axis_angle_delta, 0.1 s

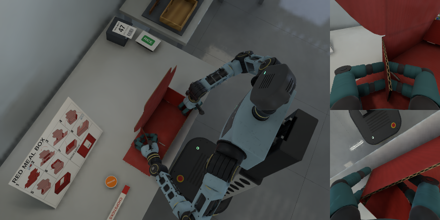R 307 -87 29, 2 3 -100, 45 89 4, 53, tips 19 -36 127, 19 33 127, -19 35 129, -19 -32 126. L 430 161 25, 73 -59 -34, -63 -78 -1, 0, tips 19 7 105, 19 -7 104, -19 -5 103, -19 8 104. Base. Camera 229 621 1594, 10 -37 -92, -85 -51 11

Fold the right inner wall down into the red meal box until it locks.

right position: -0.2 -0.9 -0.8; rotation: -0.34 0.15 0.93 5.3; gripper: 5.3; thumb: 0.0 0.0 0.0; index: 0.0 0.0 0.0; middle: 0.0 -0.2 0.0; ring: 0.0 0.0 -0.1
left position: -0.1 0.0 -0.9; rotation: -0.02 -1.00 0.06 0.7; thumb: 0.0 -0.4 -0.3; index: 0.0 1.0 -0.7; middle: 0.0 0.8 -0.5; ring: 0.0 -1.0 -0.7
base: 0.0 0.0 0.0
